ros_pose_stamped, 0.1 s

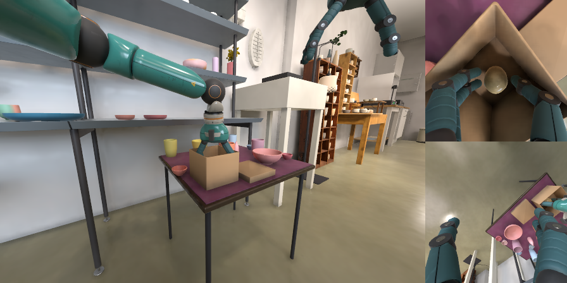R 562 -181 342, 0 0 -100, 0 100 0, 126, tips 0 -75 146, 12 74 147, -12 74 147. L 620 115 42, 14 0 -99, 0 -100 0, 51, tips 0 35 146, 12 -33 147, -12 -33 147. Camera 178 21 209, 96 22 -18, 23 -97 0
right_pose: {position: {x: 0.5624, y: -0.1806, z: 0.3415}, orientation: {x: 0.000, y: 1.000, z: 0.000, w: 0.000}}
right_gripper: {position: 0.1261}
right_thumb: {thumb_x: 0.0000, thumb_y: -0.0749, thumb_z: 0.1456}
right_index: {index_x: 0.0115, index_y: 0.0736, index_z: 0.1467}
right_middle: {middle_x: -0.0115, middle_y: 0.0736, middle_z: 0.1467}
left_pose: {position: {x: 0.6203, y: 0.1148, z: 0.0424}, orientation: {x: 0.998, y: 0.001, z: 0.068, w: 0.002}}
left_gripper: {position: 0.0508}
left_thumb: {thumb_x: 0.0000, thumb_y: 0.0346, thumb_z: 0.1456}
left_index: {index_x: 0.0115, index_y: -0.0334, index_z: 0.1467}
left_middle: {middle_x: -0.0115, middle_y: -0.0332, middle_z: 0.1466}

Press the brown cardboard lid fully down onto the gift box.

right_pose: {position: {x: 0.5624, y: -0.1807, z: 0.3415}, orientation: {x: 0.000, y: 1.000, z: -0.001, w: 0.000}}
left_pose: {position: {x: 0.6202, y: 0.1148, z: 0.0664}, orientation: {x: 0.998, y: 0.001, z: 0.068, w: 0.003}}
left_gripper: {position: 0.0512}
left_thumb: {thumb_x: 0.0000, thumb_y: 0.0343, thumb_z: 0.1456}
left_index: {index_x: 0.0115, index_y: -0.0338, index_z: 0.1468}
left_middle: {middle_x: -0.0115, middle_y: -0.0335, middle_z: 0.1466}
